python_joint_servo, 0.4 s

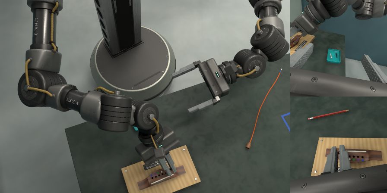R joints 63 35 -52 90 -63 -49 -72, 722 -260 75, 73 4 -68, 6 -100 0, 6. L joints 63 12 -58 74 -53 25 -135, 556 -110 135, -17 -96 -21, -98 18 0, 110. Torso joints 692. Camera 745 -363 868, -30 19 -94, 52 86 0
right.servo_j([1.100, 0.612, -0.913, 1.563, -1.092, -0.864, -1.263])
right.gripper.move(0.006)
left.servo_j([1.102, 0.210, -1.004, 1.288, -0.925, 0.439, -2.357])
left.gripper.move(0.110)
torso.move(0.692)

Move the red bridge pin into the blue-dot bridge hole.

right.servo_j([1.089, 0.699, -0.885, 1.597, -1.101, -0.805, -1.280])
right.gripper.move(0.000)
